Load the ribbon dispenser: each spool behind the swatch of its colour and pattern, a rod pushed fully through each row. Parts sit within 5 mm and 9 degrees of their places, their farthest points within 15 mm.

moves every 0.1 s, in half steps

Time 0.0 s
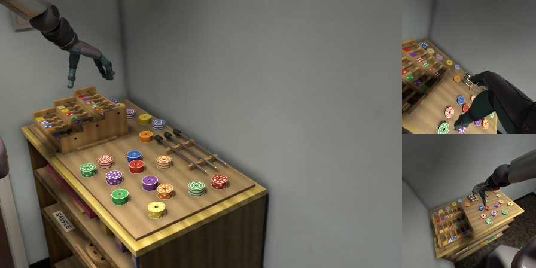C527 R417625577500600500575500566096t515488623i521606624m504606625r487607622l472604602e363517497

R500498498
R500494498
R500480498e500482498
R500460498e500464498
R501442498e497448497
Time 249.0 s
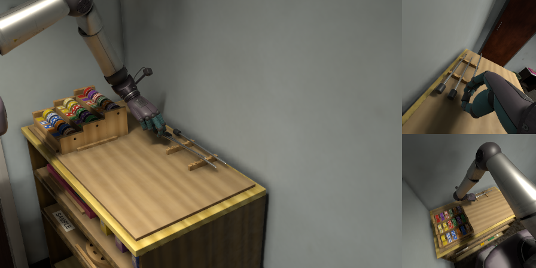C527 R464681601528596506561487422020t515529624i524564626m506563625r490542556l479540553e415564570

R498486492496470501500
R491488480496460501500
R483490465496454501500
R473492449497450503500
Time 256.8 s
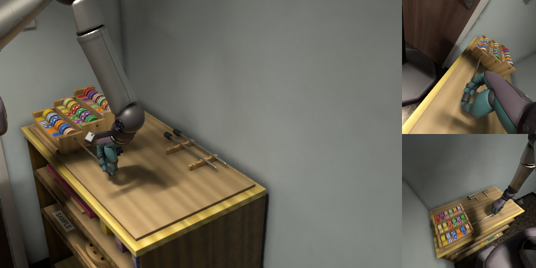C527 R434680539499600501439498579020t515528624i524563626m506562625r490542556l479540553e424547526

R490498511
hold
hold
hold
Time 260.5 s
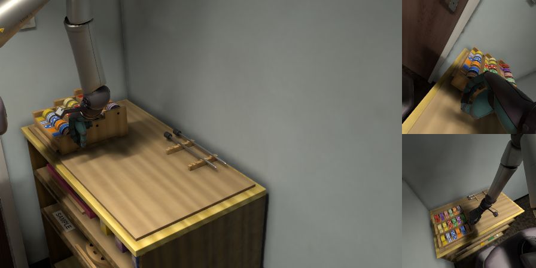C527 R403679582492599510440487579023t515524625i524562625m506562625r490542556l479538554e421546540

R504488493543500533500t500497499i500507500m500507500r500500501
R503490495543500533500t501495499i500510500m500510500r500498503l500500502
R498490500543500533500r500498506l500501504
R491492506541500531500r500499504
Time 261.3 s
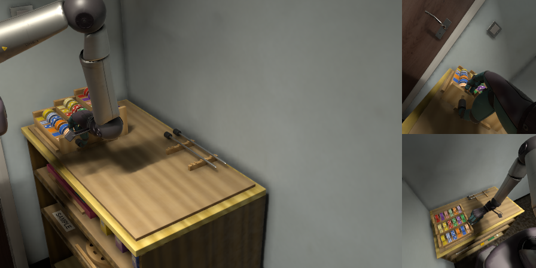C527 R401676585467583544449445566046t515511624i524573625m506573625r490541563l479539559e432563527

R478500526t501511500r500500502
Rt501511499
R491500506t501511499r500500502
R498500499t500511499
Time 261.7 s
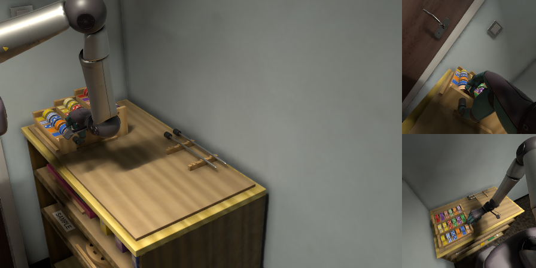C527 R398676589466583544450444566042t515515624i524573625m506573625r491540565l479539559e432564528

R499500496t500511499
Rt500511499
R498498499t500511499
hold
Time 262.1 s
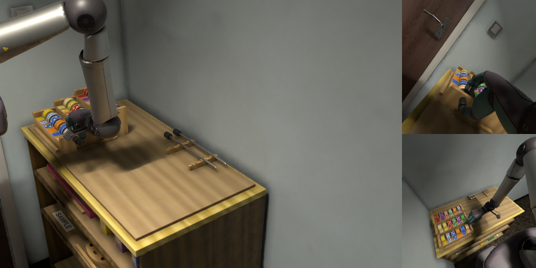C527 R399677588466583544450444566039t515518625i524573625m506573625r491540566l479539559e432564528

hold
hold
R505498488t501504499i499506500m500506500e501498487
R515496476t501503499
R526486463t501501499i500504500
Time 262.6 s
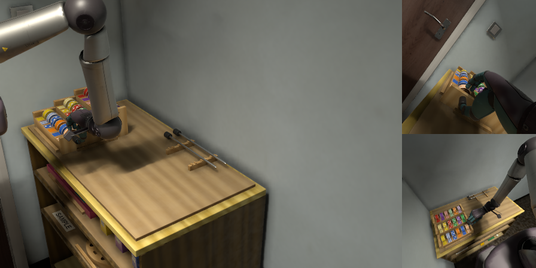C527 R400676586466583545450444566041t516522624i523578625m506578625r491540566l479539559e432564527

R531476457t500497500
R523468468498504500500t499495500
R512466481496508501500t499495500
R502470491492518502500
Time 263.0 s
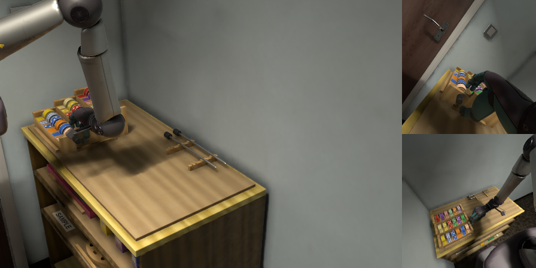C527 R404672581467583544452445568047t515516624i524578625m506579625r491540566l479539559e430559524

R499476496488526503500
R498484499484536504500
R498488500481542507500
R498490500481546507500
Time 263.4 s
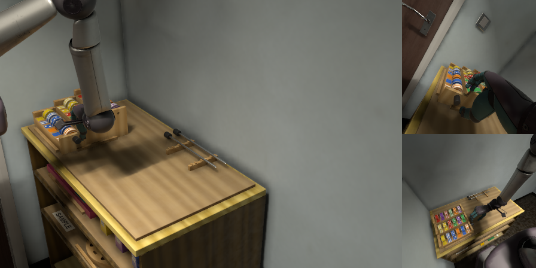C527 R404669581473586543467450580048t515516624i524578625m506579625r491540566l479539559e428554520

R500492502479548507500t500500501e486474468
R505494503479548507500e488476466
R512496505479548507500
R518498508481548507500
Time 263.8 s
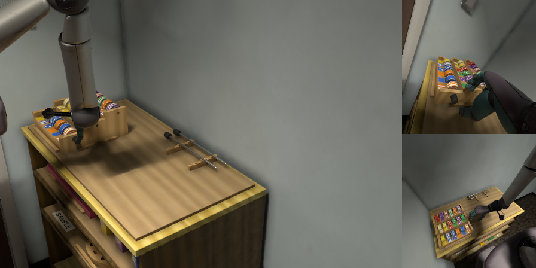C527 R405668582481590539492459591048t515515625i524578625m506579625r491540566l479539559e426550515

R523500509481548507500
R528500512479548507500
R532500513479548507500
R537502516479548507500
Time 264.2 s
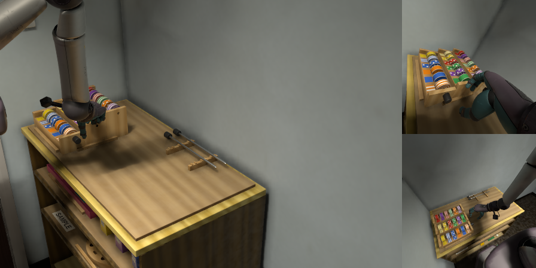C527 R410669584486593533518470593048t515516625i524578625m506579625r491540566l479539559e424547514

R539504517479550505500
R544504518481550505500
R546504520479550505500
R548504519479548507500
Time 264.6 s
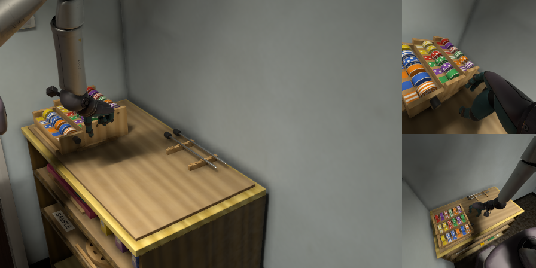C527 R418670587491596525544481588048t515516625i524578625m506579625r491540566l479539559e422543522

R552504520479548507500
R552506520481548507500
R552506520481550505500
R553506522479550505500
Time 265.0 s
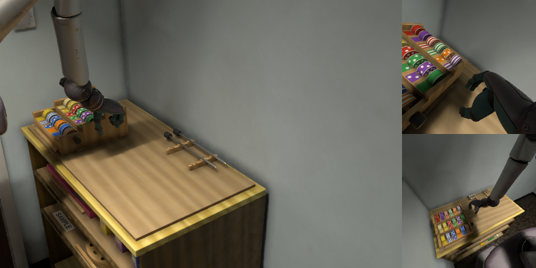C527 R426671590492598517566493574048t515516625i524578625m506579625r491540566l479539559e418539534

R553504522481550505500
R553504522488550503500
R552504520498550499500
R552506518505550497500
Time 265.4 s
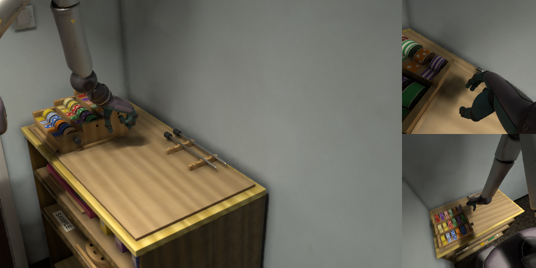C527 R435672593494599513584498554048t515516625i524578625m506579625r491540566l479539559e411536549

R551506516509552494500
R551506516511552493500
R551506516510552491500
R551508516511552493500
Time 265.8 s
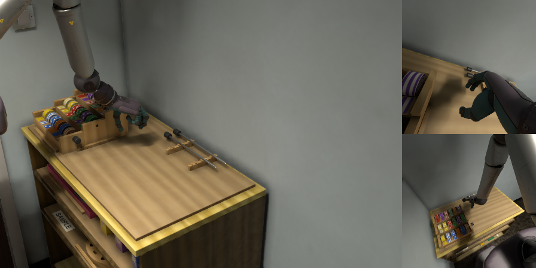C527 R444673596502598519596493528048t515516625i524578625m506579625r491540566l479539559e408539558

R551508516511552493500
R551508516511552493500
R549506517511552493500
R549506517511552493500
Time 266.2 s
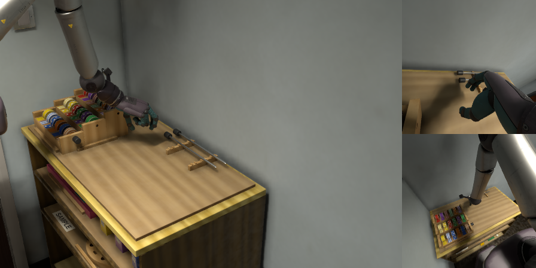C527 R452675599511597523599489499048t515516625i524578625m506579625r491540566l479539559e405543566

R549506517511552493500
R547508517511552493500
R547508517511552493500
R547508517511552493500
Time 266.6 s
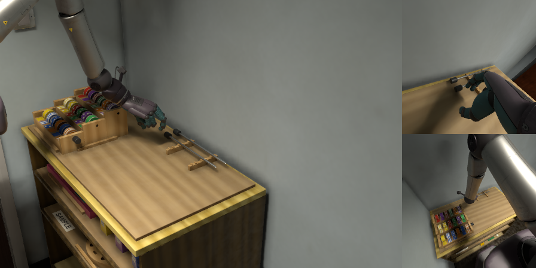C527 R461676602521595524594486470048t515516625i524578625m506579625r491540566l479539559e403548574

R546508518511552493500
R543508516511552493500
R539508515511552493500
R532510513509550494500
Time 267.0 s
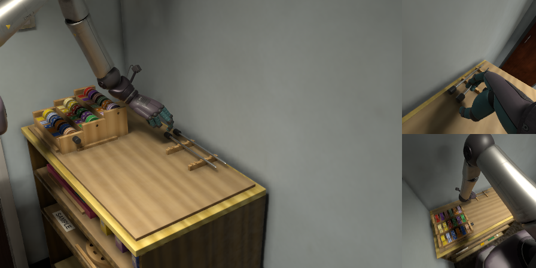C527 R468677605532592522581485444048t515516625i524578625m506579625r491540566l479539559e403555578

R525510508509548496500
R516510504509544496500
R509508502509538496500
R502508500507530496500
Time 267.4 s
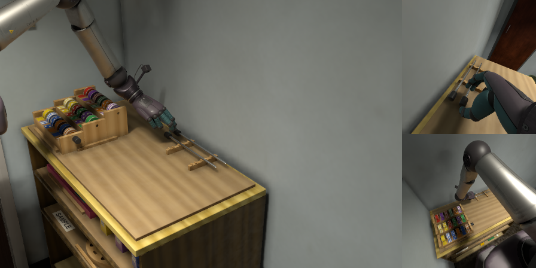C527 R471679606539591518565487426048t515516625i524578625m506579625r491540566l479539559e405561579

R498506500505522497500
hold
R500500498
hold
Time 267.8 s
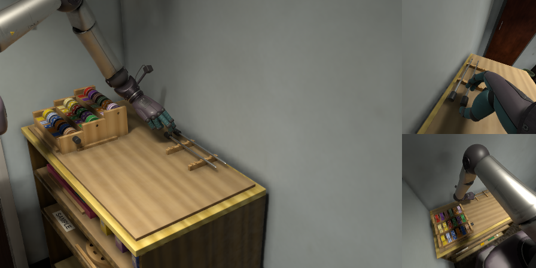C527 R471680607541590516560487421048t515516625i524578625m506579625r491540566l479539559e406563580

hold
hold
R501498498
R503498495
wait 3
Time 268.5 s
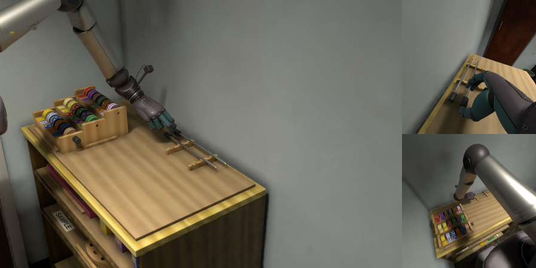C527 R472680606541590516560487421048t515516625i524578625m506579625r491540566l479539559e406563580

R500498498
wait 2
R500514498t500505500i500495500m500495500
R498530500
R498540500t500505500i500495500m500495500
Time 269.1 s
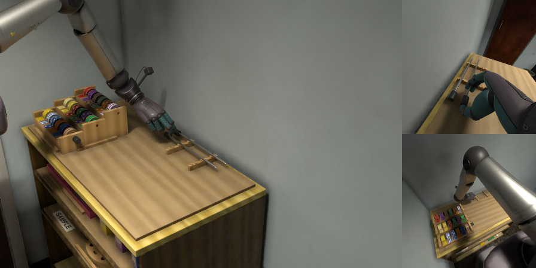C527 R471682606541590516560487421039t515520625i524574625m506574625r491540566l479539559e406565580

R500540500t500505500i500495500m500495500
R500536498t500505499i500495500m500496500
R501530498t500505499i500495500m500495500
R501520498t500505500i500495500m500496500
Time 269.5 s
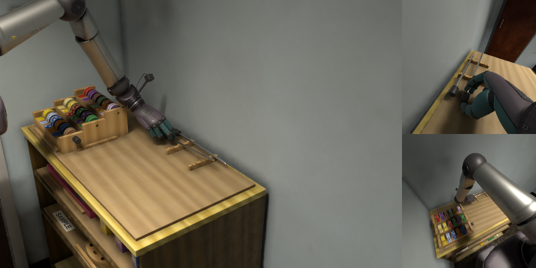C527 R472688607541590516560487421028t515525624i524568625m506569625r491540566l479539559e407570582

Ri500495500m500496500
Rt500503500i499495500m500496500
Rt500499500i499494500m500496500
Ri499493500m500495500
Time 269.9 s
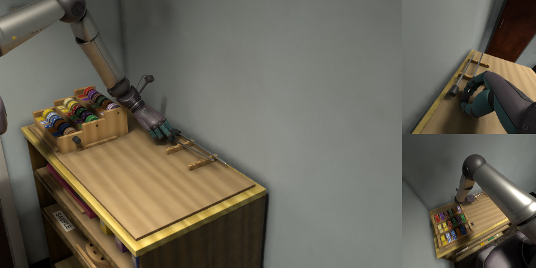C527 R472689607541590516560487421023t515527625i524565626m506565625r491540566l479539559e407571582

Ri499492499m500495500
R498502499t500502500i499496499m500499500
Rt501510498i499495498m500498499r500500499
Rt501518495i498492497m500495497r500500497l501500498
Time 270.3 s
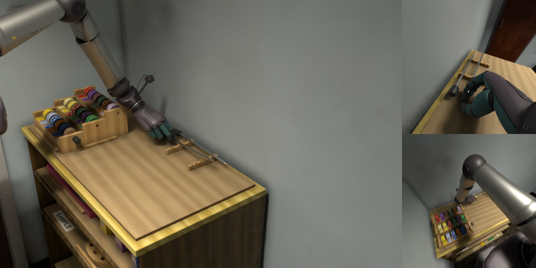C527 R472689607541590516560487421021t515526625i525563626m506562625r491540565l479539559e407571582

Rt502522493i498488496m500492496
Rr499500497l501500497
Ri497487496m499491497r499500497l501500497
R500498498
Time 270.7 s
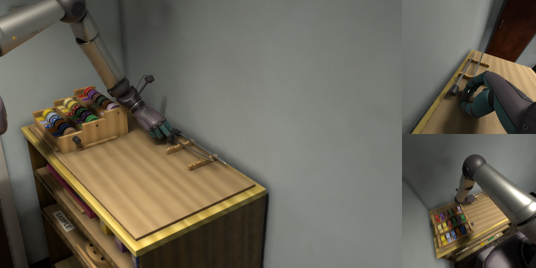C527 R472689607541590516560487421020t515528624i525563626m506562625r490540562l479539556e407571582

R500490498r500500497l500500498
R499480496t502520494l500500498
R499462496t502517495i498489497m500493497r500501497l500500498
R499450496t502514496i499490497m500494497l500501498
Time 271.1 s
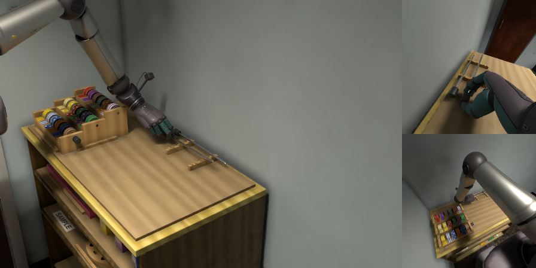C527 R472685607541590516560487421020t515528624i524563626m506562625r490541558l479539553e407569581

R500458498r500501498
Rr500501498l500501499
Rl500501499
hold
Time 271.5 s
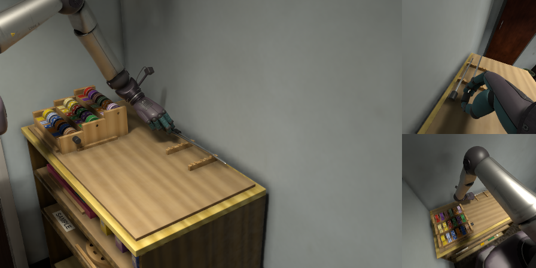C527 R472681607541590516560487421020t515527624i525563626m506562625r490542557l478540552e406565580

Rt501515496m500495498r500502499l500501499
hold
Rl501499502
hold
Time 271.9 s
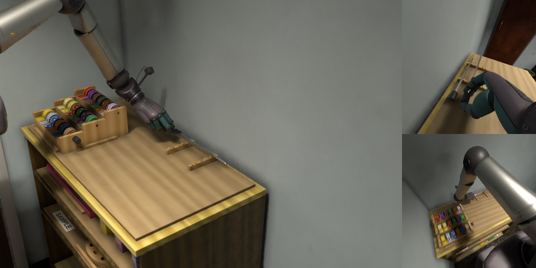C527 R472681607541590516560487421020t515527624i525563626m506562625r490543556l478541551e406565580

hold
Rl501499501
hold
Rl501499501
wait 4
R497488495500498500500
R495480489498494500500
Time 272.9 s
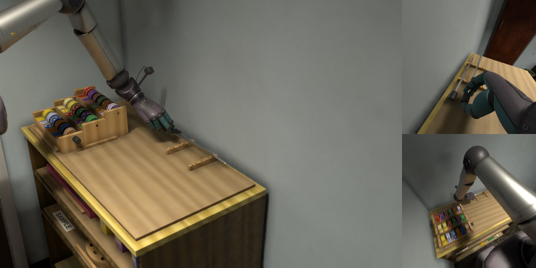C527 R472681607541590516560487421020t515527624i525563626m506562625r490543556l479539554e406565580

R488478476496486501500
R482482461494478501500
R472486443494468501500
R464488429492460502500
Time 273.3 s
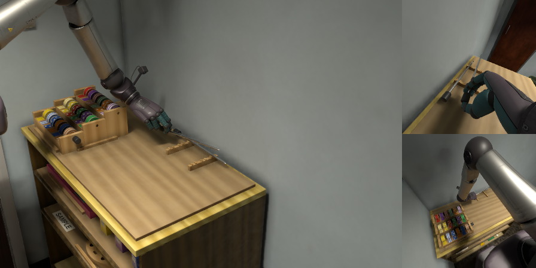C527 R469678601538591519570485430020t515527624i525563626m506562625r490543556l479539554e405558578

R458490420490454502500
R457492416489452505500
R456494414489450505500
R456494414489450505500
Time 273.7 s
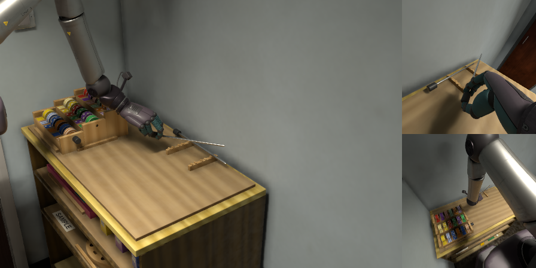C527 R463677590532592522584483449020t514527624i525562626m506562625r490543556l479539554e403551575

R455494416489450505500
R458494420489450505500
R460492423488450503500
R465494426490450502500
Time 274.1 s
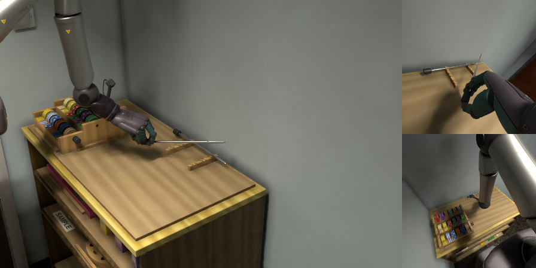C527 R456676577523594523595483474020t514527624i525562626m506562625r490543556l479539554e407546568

R471494431491450504500
R475494434491448504500
R481492439491448504500
R483492440490448502500
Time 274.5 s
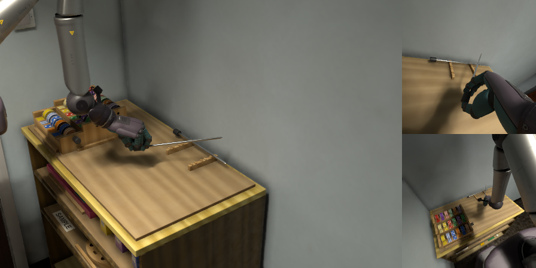C527 R451675565514596523599484506020t514527624i525562626m506562625r490543556l479539554e413544556

R489492445488450503500
R494494450488450503500
R501494454489450505500
R506494457491450504500
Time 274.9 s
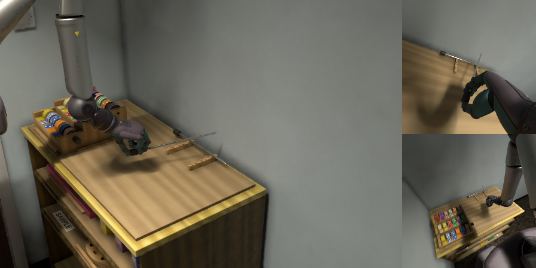C527 R450675557506598520593488534020t514527624i525562626m506562625r490543556l479539554e416542545

R511492460491448504500
R513492462490448502500
R518492465492448500500
R519494469494450499500
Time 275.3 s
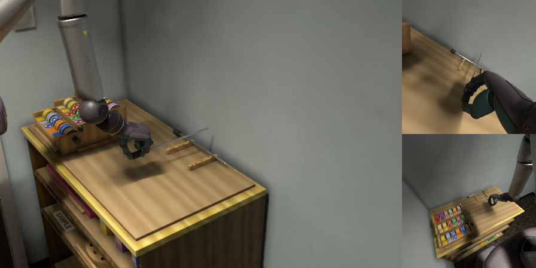C527 R453674551500599516580491559020t514527624i525562626m506562625r490543556l479539554e418540534

R518494471495450497500
R516496473497448497500
R515496476497448497500
R515496478499448496500e512518489
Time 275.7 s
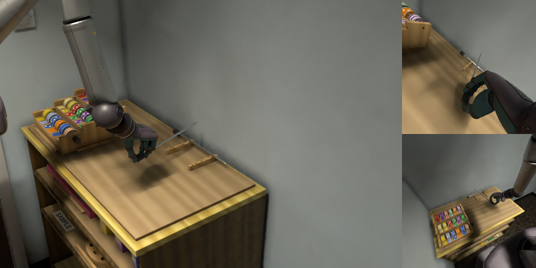C527 R456673547497599513561491579020t514527624i525562626m506562625r490543556l479539554e420540528

R514496480499448496500e514520497
R510496483499448496500
R509498485499448496500
R507500486499450496500
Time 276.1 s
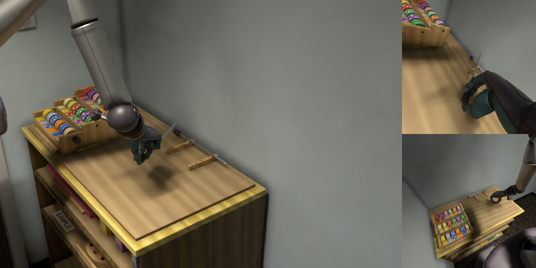C527 R458673544496599512535490593020t514527624i525562626m506562625r490543556l479539554e422544527

R505500488499450496500
R504500493499448496500
R503500495499448496500
R503500495499448496500
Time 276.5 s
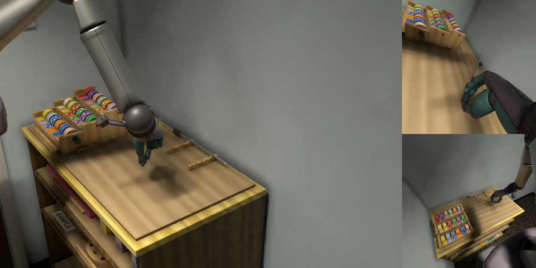C527 R459673543495599510508491599020t514527624i525562626m506562625r490543556l479539554e424547529

R501500496499450496500
R501500496499450496500
R500500498499450496500
R498502500499448496500
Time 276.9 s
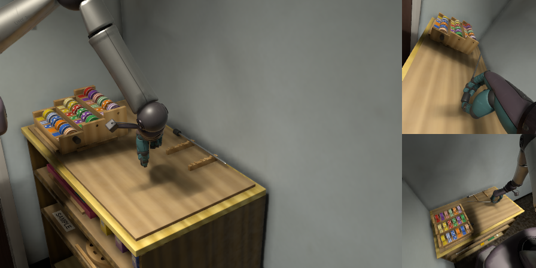C527 R459673543495600508480491598020t514527624i525562626m506562625r490543556l479539554e426551531

R498502500499448496500
R498502500499450496500
R498502499499454496500
R498500500499458496500
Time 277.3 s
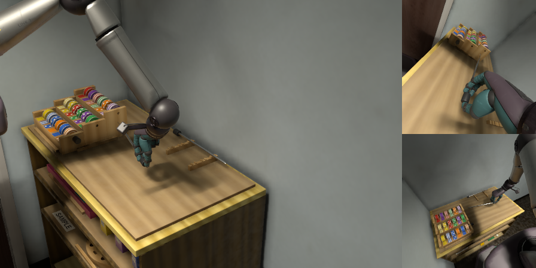C527 R459674543495600506454493588020t514527624i525562626m506562625r490543556l479539554e427554534

R498500500499462496500
R500500500499468496500
R500500498500476498500
R500500498500482498500e502506500
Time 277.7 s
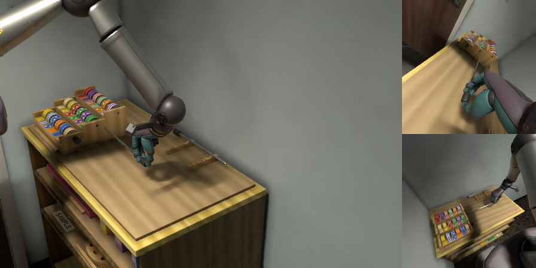C527 R459674543496600505439494579020t514527624i525562626m506562625r490543556l479539554e427556536

hold
R498500500
R498498500
hold
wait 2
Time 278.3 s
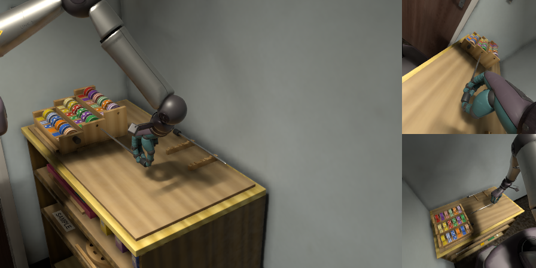C527 R459674543497600504437494577020t514527624i525562626m506562625r490543556l479539554e428557536

hold
R496498501
hold
R497500503
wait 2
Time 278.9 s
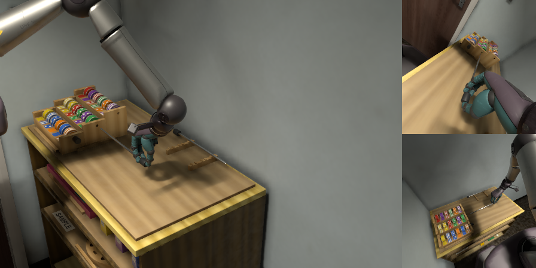C527 R459674543497600504437495577020t514527624i525562626m506562625r490543556l479539554e427557536

hold
R493506514
R489512530
R481512540
R478508536
